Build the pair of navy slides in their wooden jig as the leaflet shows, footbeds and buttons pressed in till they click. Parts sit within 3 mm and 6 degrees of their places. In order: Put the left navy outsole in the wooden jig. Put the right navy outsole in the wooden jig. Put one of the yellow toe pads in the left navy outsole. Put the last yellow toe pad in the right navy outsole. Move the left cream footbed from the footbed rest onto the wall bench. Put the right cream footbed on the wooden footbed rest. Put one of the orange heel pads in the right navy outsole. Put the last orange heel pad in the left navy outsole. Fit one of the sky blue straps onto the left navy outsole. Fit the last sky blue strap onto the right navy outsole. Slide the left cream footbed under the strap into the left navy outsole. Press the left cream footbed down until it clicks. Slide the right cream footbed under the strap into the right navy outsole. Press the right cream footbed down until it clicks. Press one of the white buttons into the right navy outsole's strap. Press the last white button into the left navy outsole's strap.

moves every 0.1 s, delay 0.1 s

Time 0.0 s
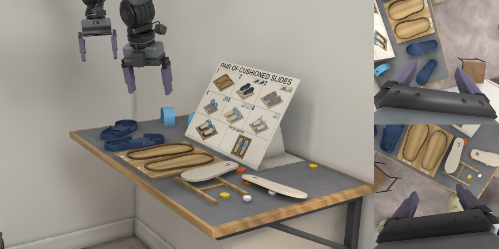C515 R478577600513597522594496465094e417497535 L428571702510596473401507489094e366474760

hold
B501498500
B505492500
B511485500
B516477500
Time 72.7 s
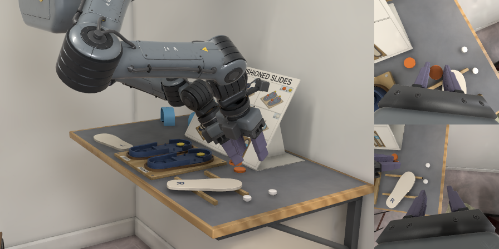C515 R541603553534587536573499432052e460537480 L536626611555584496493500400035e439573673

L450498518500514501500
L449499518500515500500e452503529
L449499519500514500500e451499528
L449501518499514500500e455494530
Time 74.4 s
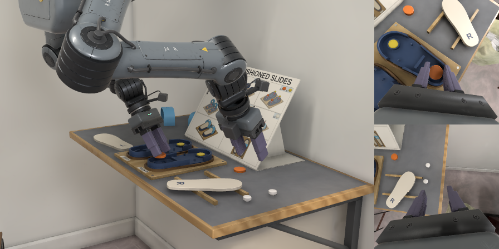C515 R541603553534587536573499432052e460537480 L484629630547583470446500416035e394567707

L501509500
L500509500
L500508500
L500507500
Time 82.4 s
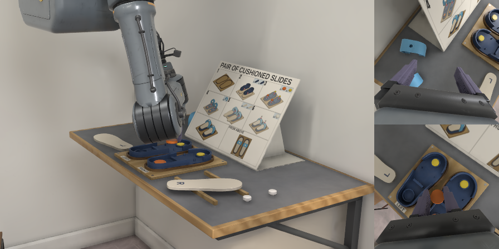C515 R488624652507586551599500487034e486577534 L489612737539588474445500416094e392531737

R453505516503485501500e512501516
R459508514503487500500e512500516
R471510510502491500500e514499514
R484511505501495500500e510498509
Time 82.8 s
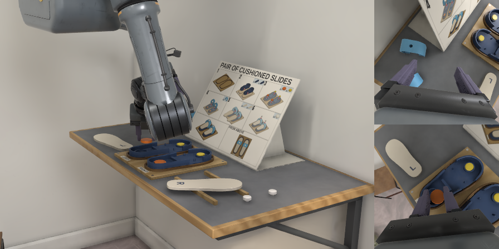C515 R469626659495584555600500508034e491578541 L489612737539588474445500416094e392531737

R494508502501497500500
R498504500
R500503499
hold
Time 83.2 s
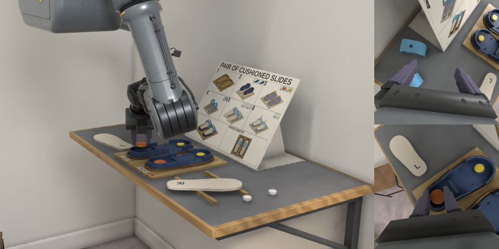C515 R466629660493583556599500512034e494577543 L489612737539588474445500416094e392531737

hold
hold
R500504501
R500509501
R500509501
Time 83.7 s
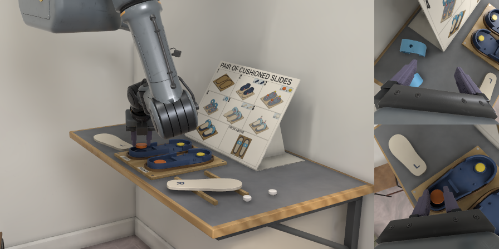C515 R466631660493583555599500512034e494577543 L489612737539588474445500416094e392531737

R500508500
R500507500
R500506500e505499502
Re505499502
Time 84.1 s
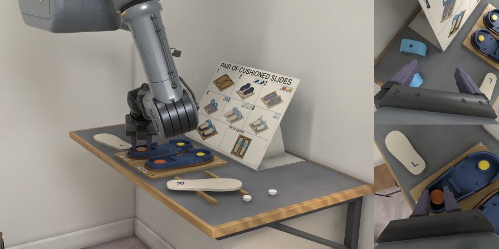C515 R466634660493583556599500512034e495577544 L489612737539588474445500416094e392531737

hold
hold
R500500500500500500510
R500500500500500500505
hold
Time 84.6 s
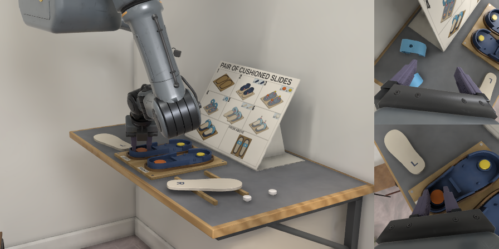C515 R466635660494583556599500512034e496577544 L489612737539588474445500416094e392531737

hold
hold
hold
hold
hold
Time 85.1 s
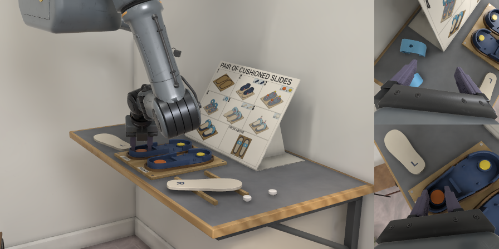C515 R466635660494583556599500512039e496577544 L489612737539588474445500416094e392531737

R500489500 L511504504
R502477499 L523508509
R508470493499502501500 L535511514
R512468485498504501536 L542515517
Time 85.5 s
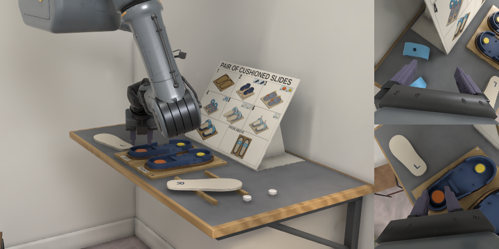C515 R467628659494583556599500512039e496576544 L495614740539588474445500416094e398533736

R519474475497506501500e491499479 L542518516
R526482467496508502500 L538518514
R529487462495510503500 L526516510
R530489460496511503500 L514513506
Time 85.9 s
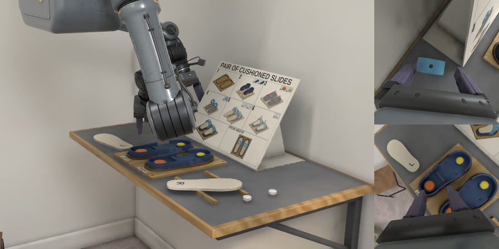C515 R476617647497585552600503501059e493576535 L513622746539588474445500416094e421536732

R530492459496511502500e494492473 L505509504
R531492459495510502500e498493477 L502505501
R532492459496511502500e505489479 L501502500
R533492459496511502500e511485476
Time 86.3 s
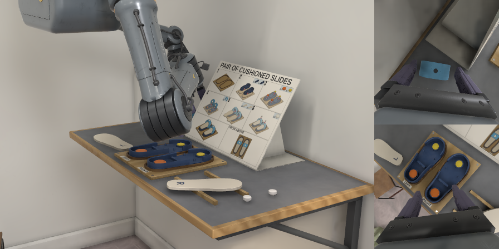C515 R489613629502588547599506484075e491572523 L515625747539588474445500416094e429537730

R532493458496511502500e517479474
R531492458496511502500e528469469
R532492458496511501500e528463466
R533491459497512501500
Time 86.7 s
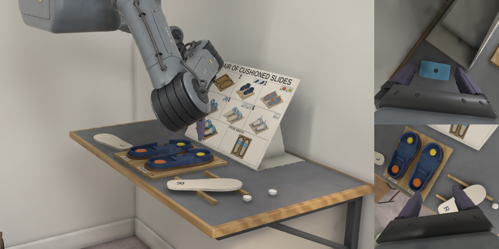C515 R504609611507591541594507467075e499562510 L515625747539588474445500416094e429537730

R529492461497511501500
R526493465497509501500
R521494474498508500500
R514496482499505500500
